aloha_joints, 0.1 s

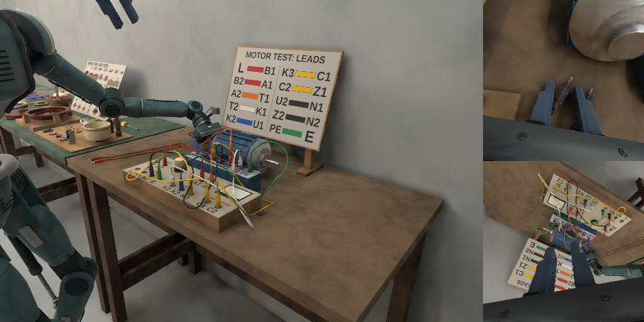R joints 124 58 -84 108 113 -87 -25, 426 -195 469, 36 34 -87, -93 19 -31, 20. L joints 39 27 -6 41 75 -69 98, 617 334 15, 47 -61 -64, -79 -61 0, 24. Torso joints 453. Base. Camera 556 -858 456, 11 92 -37, 99 -11 0
[0.679, 0.472, -0.096, 0.724, 1.305, -1.210, 1.708, 0.22, 2.163, 1.016, -1.468, 1.893, 1.977, -1.523, -0.444, 0.18, 0.453, 0.000, 0.000, 0.000]

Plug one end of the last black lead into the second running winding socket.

[0.680, 0.470, -0.096, 0.715, 1.305, -1.208, 1.701, 0.00, 2.163, 1.014, -1.469, 1.890, 1.977, -1.523, -0.445, 0.18, 0.453, 0.000, 0.000, 0.000]
